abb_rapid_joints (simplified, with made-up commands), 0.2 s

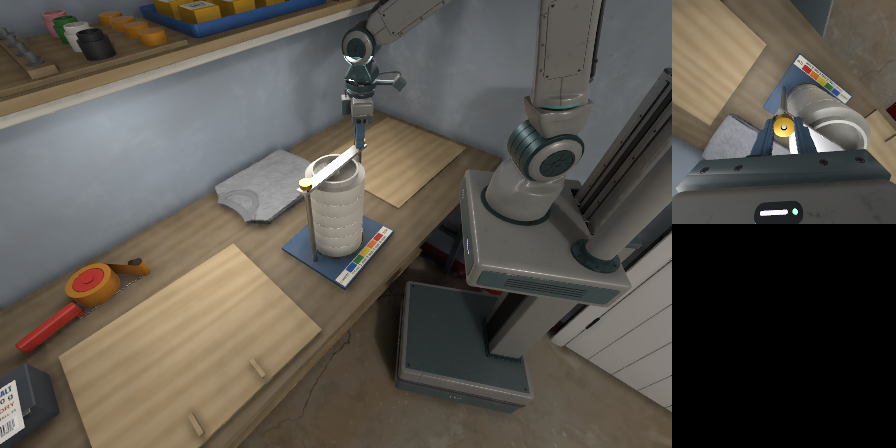R joints -14 12 -21 116 6 52 155, 472 -34 303, 0 0 -100, -26 97 0, 27. Torso joints 595. Base. Camera 368 668 736, 17 -67 -73, -98 -21 -3
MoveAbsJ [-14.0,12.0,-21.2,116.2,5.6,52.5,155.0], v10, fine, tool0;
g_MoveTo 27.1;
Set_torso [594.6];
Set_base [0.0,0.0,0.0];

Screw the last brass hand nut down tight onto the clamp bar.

MoveAbsJ [-14.1,12.3,-21.2,115.9,5.3,53.0,155.2], v20, fine, tool0;
g_MoveTo 38.1;
